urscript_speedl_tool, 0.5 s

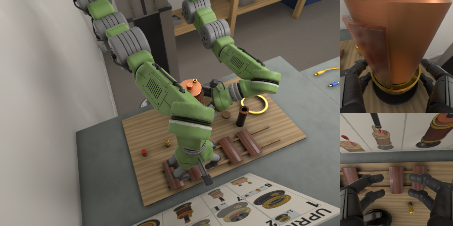R 1 555 191, 0 100 0, -94 0 -35, 49, tips 18 -32 131, 18 33 131, -18 32 131, -18 -32 131. L 8 569 418, -88 47 4, 5 0 100, 108, tips 18 62 147, 18 -62 147, -18 -62 146, -18 62 147. Base. Camera 620, -11 81 57, 99 13 0

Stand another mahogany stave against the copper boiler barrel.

speedl(in_tool([0.000, 0.000, 0.000, 0.00, 0.00, 0.00]), a=5) # right
rq_move(156) # right
set_thumb([0.000, 0.000, 0.000]) # right
set_index([0.000, 0.000, 0.000]) # right
set_middle([0.000, 0.000, 0.000]) # right
set_ring([0.000, 0.000, 0.000]) # right
speedl(in_tool([0.011, 0.003, -0.048, 0.06, -0.11, -0.03]), a=5) # left
rq_move(37) # left
set_thumb([0.000, 0.000, 0.000]) # left
set_index([0.000, 0.000, 0.000]) # left
set_middle([0.000, 0.000, 0.000]) # left
set_ring([0.000, 0.000, 0.000]) # left
set_base([0.000, 0.000, 0.000])
